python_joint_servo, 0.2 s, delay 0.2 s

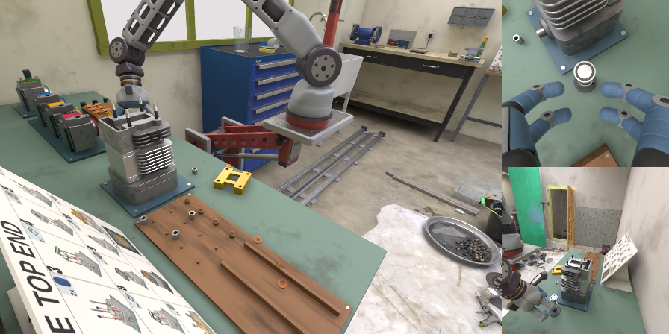R joints 133 46 94 38 54 -40, -16 -507 79, 44 -25 -86, -49 -87 0, 43, tips 18 -33 135, 18 26 130, -18 26 130, -18 -26 130. Torso joints 395. Camera 717 -840 445, -53 66 -53, 75 66 7
arm.servo_j([2.323, 0.810, 1.634, 0.658, 0.948, -0.697])
arm.gripper.move(0.043)
arm.move_thumb(0.018, -0.033, 0.135)
arm.move_index(0.018, 0.026, 0.130)
arm.move_middle(-0.018, 0.026, 0.130)
arm.move_ring(-0.018, -0.026, 0.130)
torso.move(0.395)

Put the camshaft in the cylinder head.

arm.servo_j([2.309, 0.826, 1.642, 0.673, 0.923, -0.709])
arm.gripper.move(0.034)
arm.move_thumb(0.018, -0.031, 0.130)
arm.move_index(0.018, 0.028, 0.130)
arm.move_middle(-0.018, 0.028, 0.130)
arm.move_ring(-0.018, -0.028, 0.130)
